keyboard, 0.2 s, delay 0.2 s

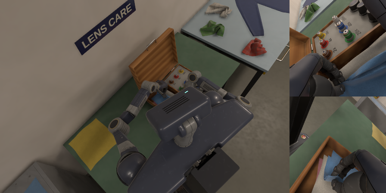R 132 1176 551, 0 100 0, -66 0 -75, 0, tips 16 43 122, 23 56 124, 6 56 124, -10 43 56, -22 41 51. L 2 1176 667, 0 100 0, -66 -1 -75, 0, tips 16 -39 124, 23 -54 125, 7 -54 125, -10 -43 56, -22 -42 51. Base. Camera 1224, -9 87 48, 99 11 0

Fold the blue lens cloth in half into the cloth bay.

R> d2 f1 w2 L> d2 f2 w2
